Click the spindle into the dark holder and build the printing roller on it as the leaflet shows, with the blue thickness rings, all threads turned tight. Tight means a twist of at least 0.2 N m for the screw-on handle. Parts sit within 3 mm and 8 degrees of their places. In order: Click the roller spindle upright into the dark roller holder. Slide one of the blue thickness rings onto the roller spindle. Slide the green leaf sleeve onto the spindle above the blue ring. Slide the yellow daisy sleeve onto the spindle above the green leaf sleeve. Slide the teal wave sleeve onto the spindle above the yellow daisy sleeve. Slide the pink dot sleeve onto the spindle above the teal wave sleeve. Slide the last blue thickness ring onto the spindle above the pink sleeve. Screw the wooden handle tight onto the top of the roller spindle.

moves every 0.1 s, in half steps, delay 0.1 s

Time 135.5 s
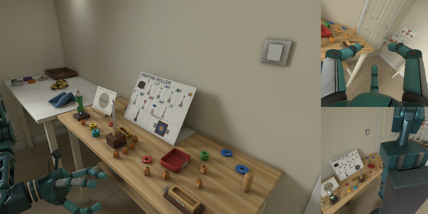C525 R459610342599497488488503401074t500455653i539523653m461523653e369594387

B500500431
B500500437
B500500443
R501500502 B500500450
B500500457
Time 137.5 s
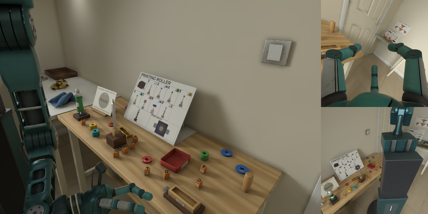C525 R503610335599497483484503401074t500455653i539523653m461523653e415594384

B571504557
B568504555
B563503551
B556503544
B549502539
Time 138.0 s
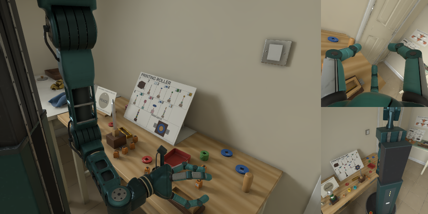C525 R545610363600497504504503400074t500455653i539523653m461523653e446594392

B540502532
B530501523
B519501514
R496498496
hold
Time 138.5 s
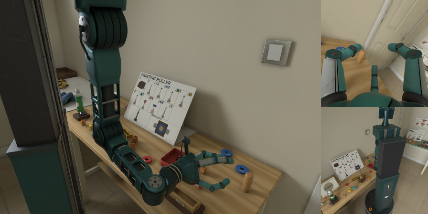C525 R556610372600497509510503400074t500455653i539523653m461523653e458594397

hold
hold
hold
hold
hold
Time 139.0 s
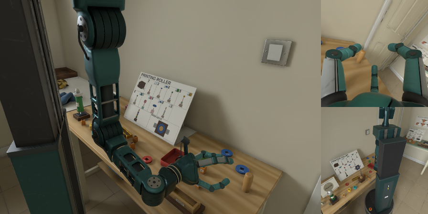C525 R556610372599497510510503401074t500455653i539523653m461523653e458594396

hold
hold
R509500511486494497500
R520502525467484492500
R531502540447474488500
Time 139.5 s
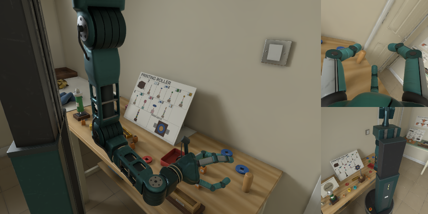C525 R558610376598495517517488402074t500455653i539523653m461523653e459595395

R536502548435468483500
R538502551426464479500
R538502551426460477500
R536498552426458477500
R534496550428458475500
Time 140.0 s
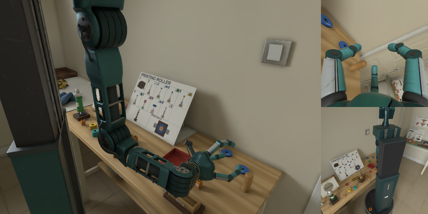C525 R567611390586499551535429439074t500455653i539523653m461523653e468595387

R532494548430458475500
R529492546430456475500
R525490544430456473500
R523490542430456473500
R523492540432454473500
